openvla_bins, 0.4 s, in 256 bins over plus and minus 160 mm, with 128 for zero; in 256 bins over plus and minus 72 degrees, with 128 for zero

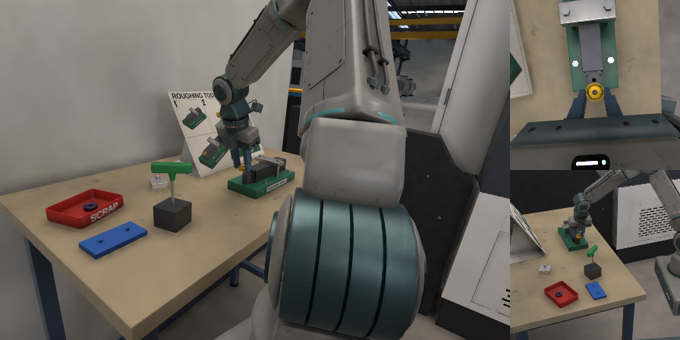R -35 -14 792, 10 83 56, 80 26 -53, 30. Base. Camera 338, 8 -94 -32

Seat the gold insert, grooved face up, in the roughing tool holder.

131 130 133 128 128 128 1 128 128 128
